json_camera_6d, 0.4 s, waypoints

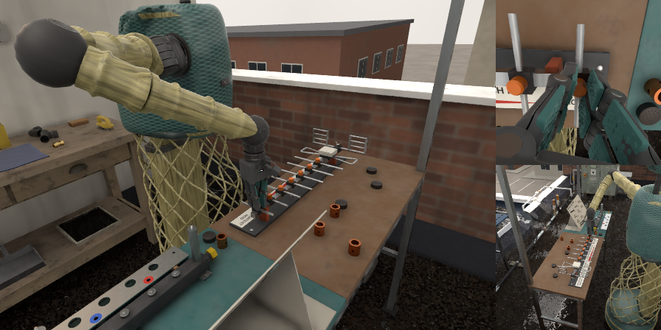R 29 112 943, 5 90 44, -81 30 -51, 13. Base. Camera 616, -5 -90 -44
{"arm": {"position": [0.029, 0.112, 0.943], "rotation": [0.584, 0.328, -0.743, -0.810, 0.296, -0.506], "gripper": 0.013}, "base": [0.000, 0.000, 0.000]}

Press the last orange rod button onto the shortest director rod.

{"arm": {"position": [0.029, 0.111, 0.942], "rotation": [0.583, 0.327, -0.744, -0.811, 0.297, -0.505], "gripper": 0.026}, "base": [0.000, 0.000, 0.000]}
